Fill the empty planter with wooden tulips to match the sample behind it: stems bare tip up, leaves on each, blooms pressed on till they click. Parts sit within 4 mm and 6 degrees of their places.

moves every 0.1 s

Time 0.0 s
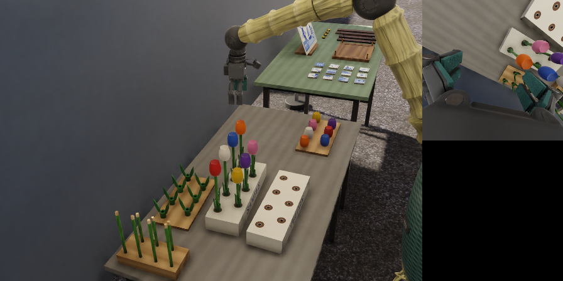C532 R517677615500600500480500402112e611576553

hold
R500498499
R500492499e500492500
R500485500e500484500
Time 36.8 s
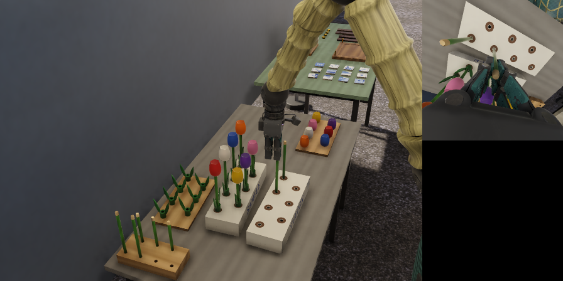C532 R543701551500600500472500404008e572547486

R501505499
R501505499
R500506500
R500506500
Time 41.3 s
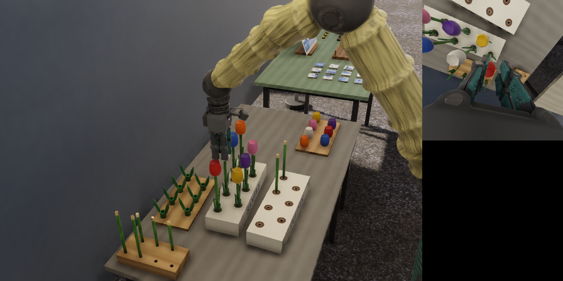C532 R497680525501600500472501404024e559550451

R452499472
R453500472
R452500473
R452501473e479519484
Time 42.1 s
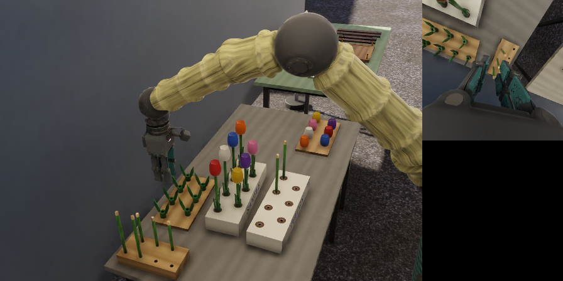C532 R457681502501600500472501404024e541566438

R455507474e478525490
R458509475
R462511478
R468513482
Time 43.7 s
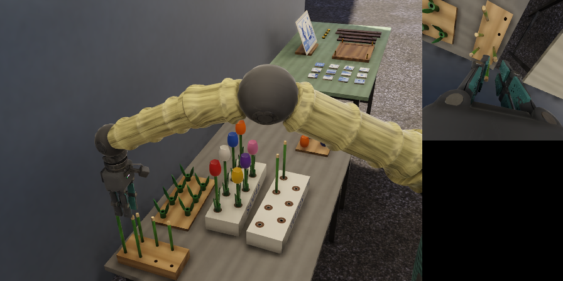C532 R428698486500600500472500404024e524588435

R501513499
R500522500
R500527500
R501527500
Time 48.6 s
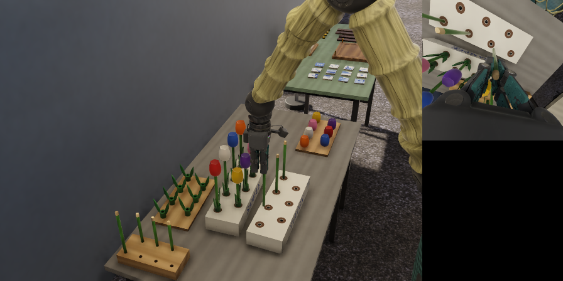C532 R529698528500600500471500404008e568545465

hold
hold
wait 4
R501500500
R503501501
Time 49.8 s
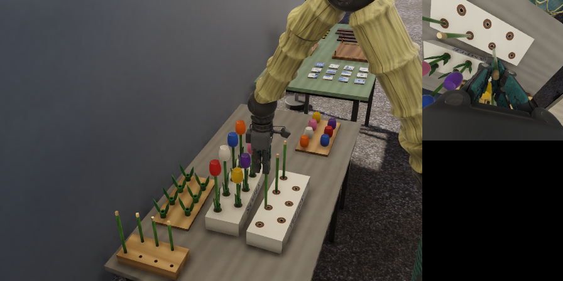C532 R531698529500600500471500404008e569545467

R505501503
R504502503e498501501
R504502502
R502503500
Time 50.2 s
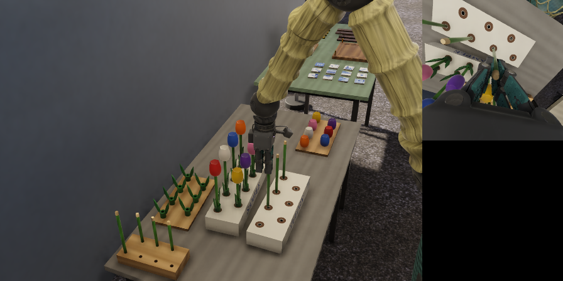C532 R533700531500600500471500404008e568545469

R502504500
R501506500
R500506500
R500505500
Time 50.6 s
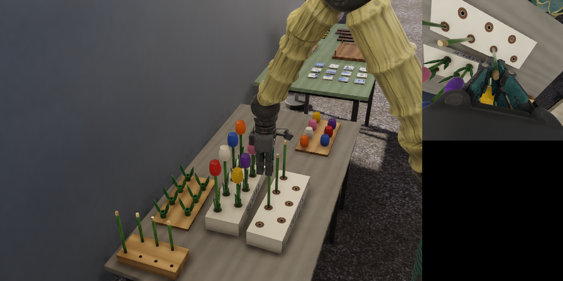C532 R534702531500600500471500404008e567546470

R500505499
R501505499
R500505500
R500505500
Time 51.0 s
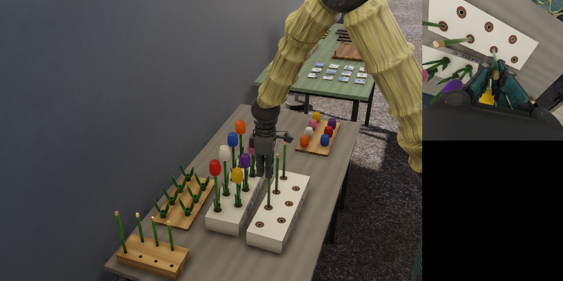C532 R534704531500600500471500404008e567547472

R500506500
R501506499
R501505499
R500505500
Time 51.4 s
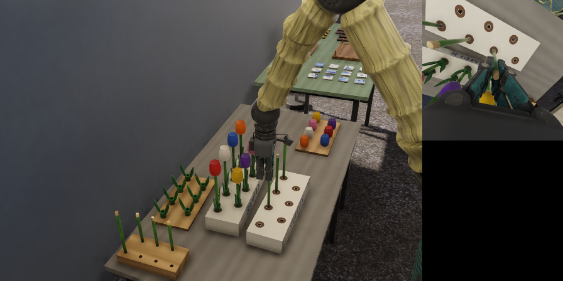C532 R534707531500600500471500404008e566548474

R500505500
R500506500
R500505499
R500504499
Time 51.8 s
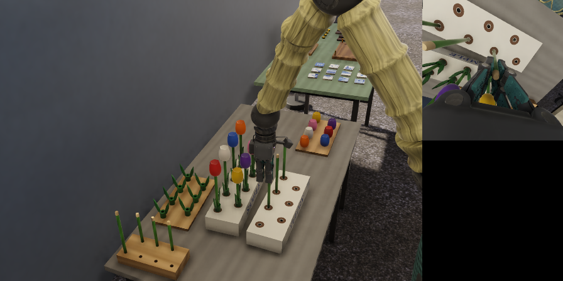C532 R534709531500600500471500404008e564549476

hold
hold
hold
R500500500500499500516
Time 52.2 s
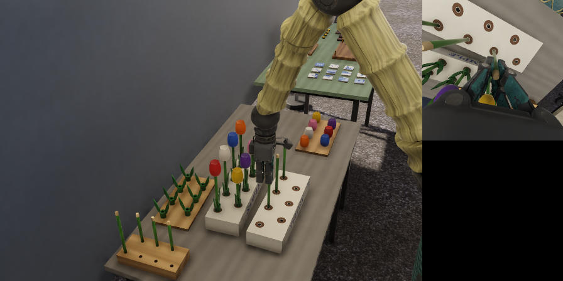C532 R534710531500600500471500404008e564549477

hold
hold
hold
hold
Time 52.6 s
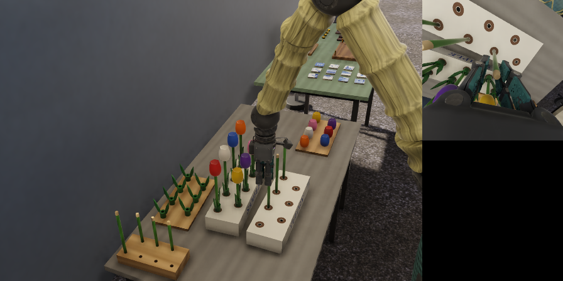C532 R534710531500600500472500404024e564549477

hold
hold
R500492499
R500484499
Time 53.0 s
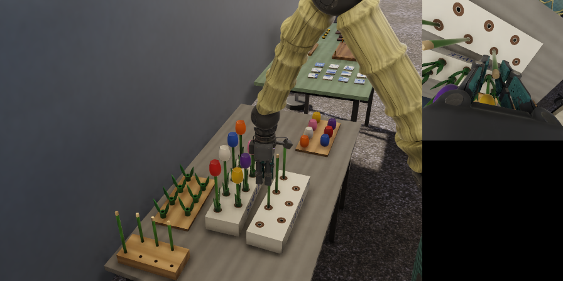C532 R534709531500600500472500404024e565549476

R501474499
R501468499e513488475
R497464499
R492465497
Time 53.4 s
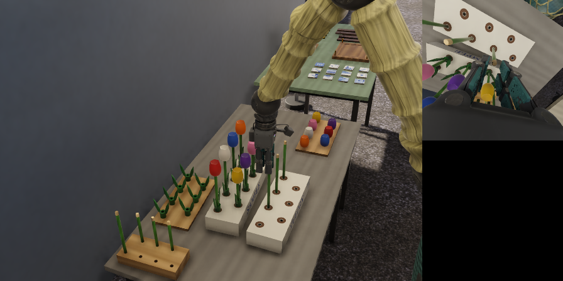C532 R533696530500600500472500404024e570544466

R482469494
R472476490
R461483486e487506475
R454487484e482509476
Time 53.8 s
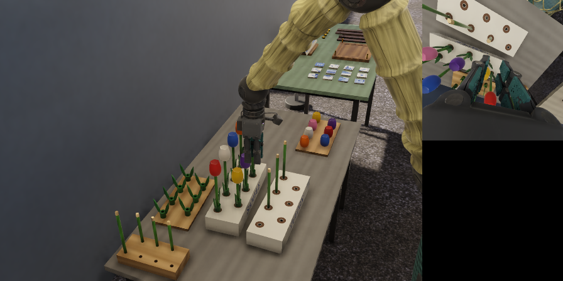C532 R522685527500600500472500404024e570543455

R451490482e481511480
R451493483e480513484
R450496483e479514487
R450498482e479515488
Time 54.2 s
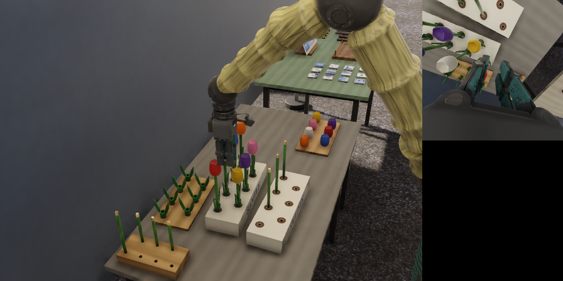C532 R500681519501600500472500404024e560549447

R450499482e478516489
R450500483
R450501483
R450501483
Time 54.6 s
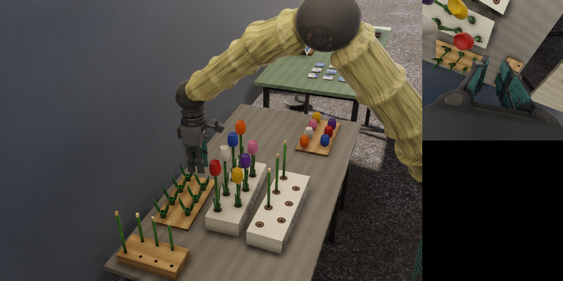C532 R481681513501600500472500404024e550557443

R450502482e477521492
R450502482e476523492
R450503483e477524495
R450504484
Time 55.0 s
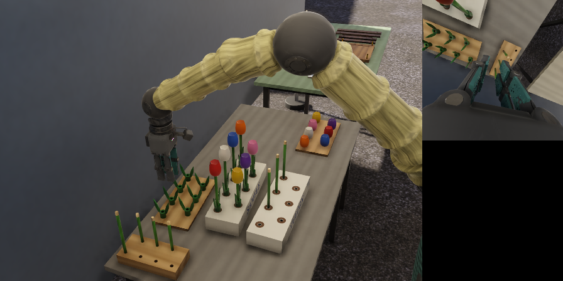C532 R456682504501600500472500404024e540567440

R451505484
R451506483
R453507483e477529500
R456508485
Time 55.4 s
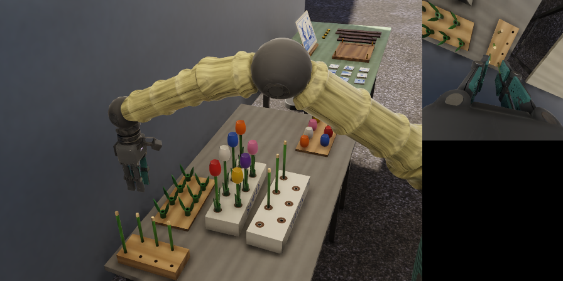C532 R435685497501600500472500404024e529579440

R462510488
R468511490
R473511492
R478512493
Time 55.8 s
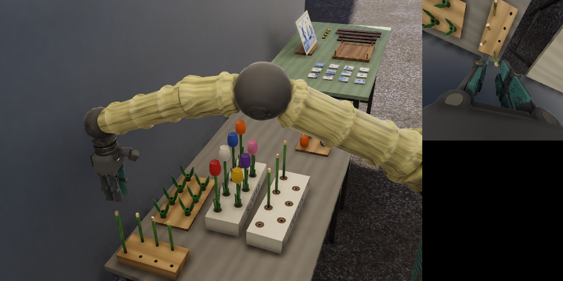C532 R420689492501600500472500404024e521591442

R485515495
R492517497
R497515499
R499511500
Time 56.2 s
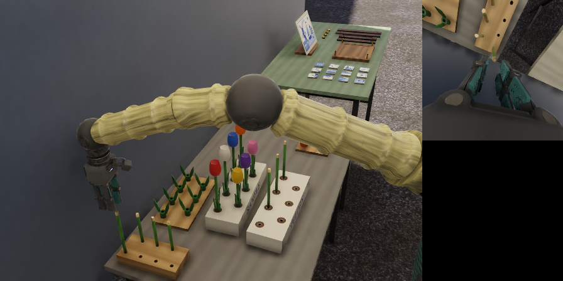C532 R416696490501600500472500404024e518597443

R500506500
hold
hold
hold
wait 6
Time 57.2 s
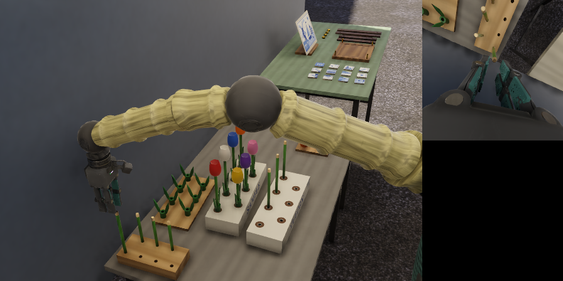C532 R416698490500600500472500404024e518597444

R500506500e498505497
R500513500
R500523500
R500527501
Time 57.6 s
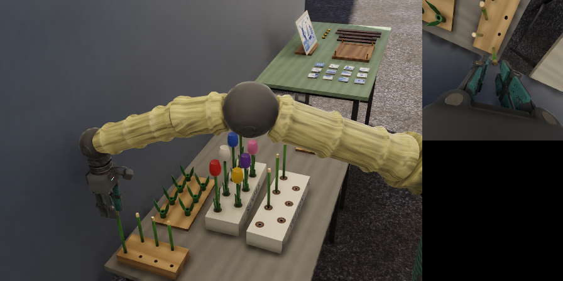C532 R415705491500600500472500404024e516600443

R501527500
R500523500
R500516500
R501510500
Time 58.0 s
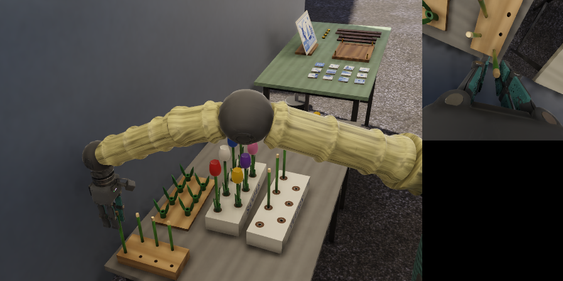C532 R415714491500600500472500404024e514605445

hold
R500501499
R500499499500500500475
hold
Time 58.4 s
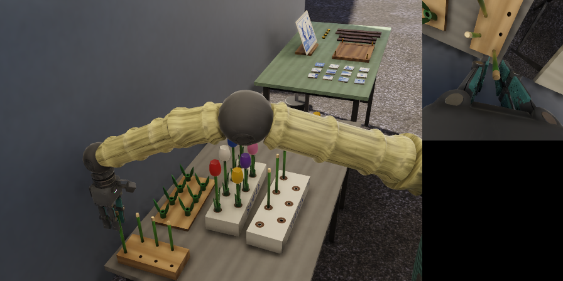C532 R415715491500600500472500404018e514606445

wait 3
R500500500
hold
hold
R500492500
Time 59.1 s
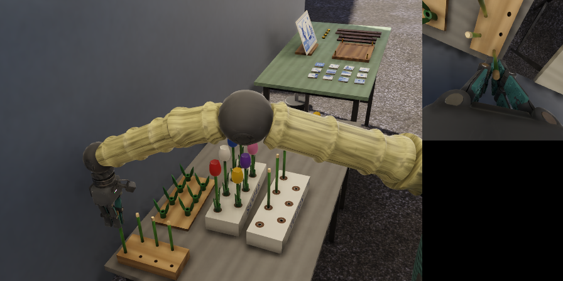C532 R415715491500600500472500404008e514606445

R500484499
R501474499e505489495
R502468500
R503458500
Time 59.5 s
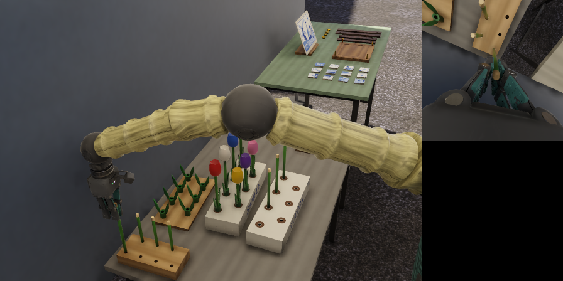C532 R416705491500600500472500404008e516601443

R507452501
R515450502
R523453503e521467491
R531459504
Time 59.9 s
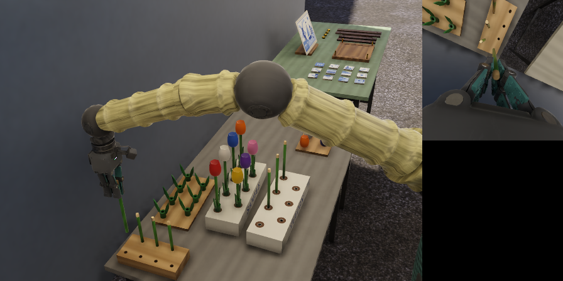C532 R422684492500600500472500404008e524587441

R538466506
R545474507
R549482508e529466489
R551490508e528470488
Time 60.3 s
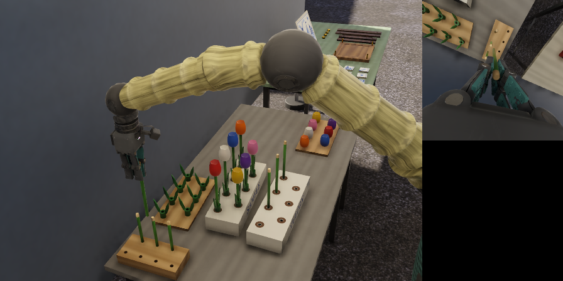C532 R437673494499600500472500404008e536571437

R551495508e528473491
R552500509e527476493
R553503509
R552506508
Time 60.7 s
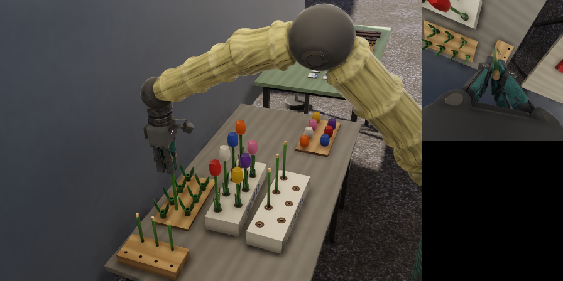C532 R463672499499600500472500404008e548560434

R552508508
R552510509e522483498
R551510509e520485499
R551511508e520485501
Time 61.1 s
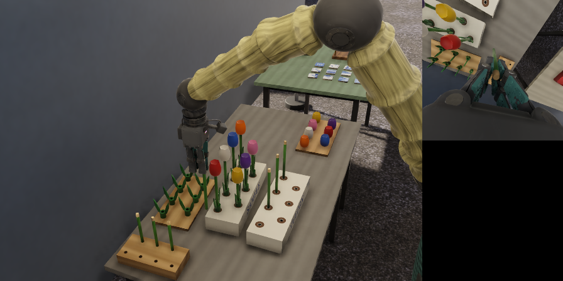C532 R485676502500600500472500404008e559552434

R551511508e520486504
R548511508e518487506
R544512508e516489507
R538514506
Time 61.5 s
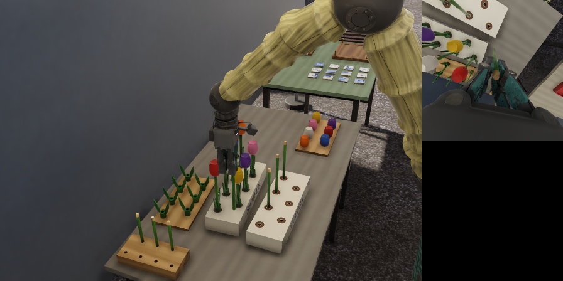C532 R506681506500600500472500404008e567546437

R533517505
R527519504
R521521504
R514523502
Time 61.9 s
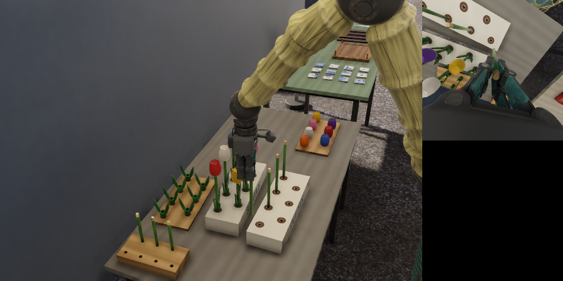C532 R518689508500600500472500404008e569544443

R507523501
R503519500
R501512500e491504504
R500505499e495503500
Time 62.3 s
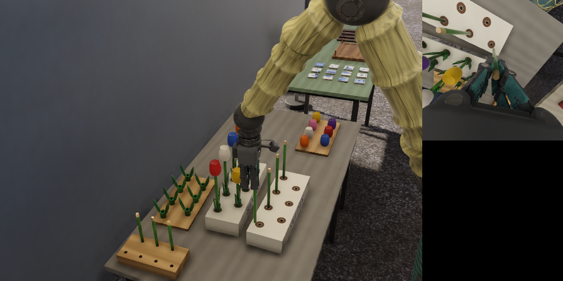C532 R520698508500600500472500404008e565546448

R500501499
hold
hold
hold
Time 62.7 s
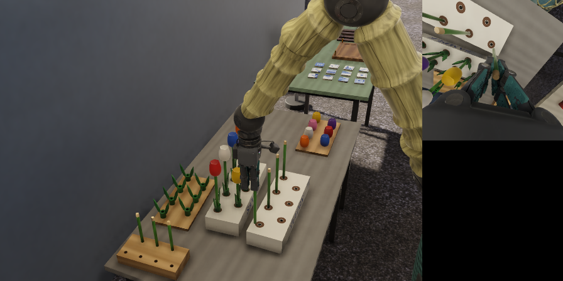C532 R520698508500600500472500404008e565546448

hold
hold
R501500501
R503501502
R505502502
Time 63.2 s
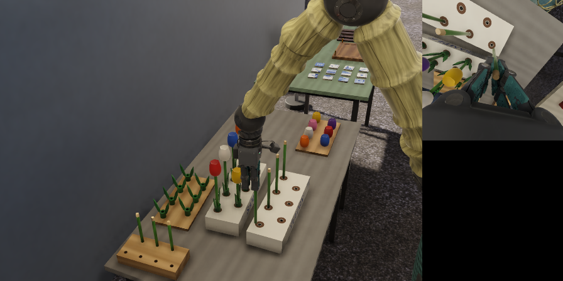C532 R521698509500600500472500404008e565546449

R505501502
R505501502
R505502502
R505502502
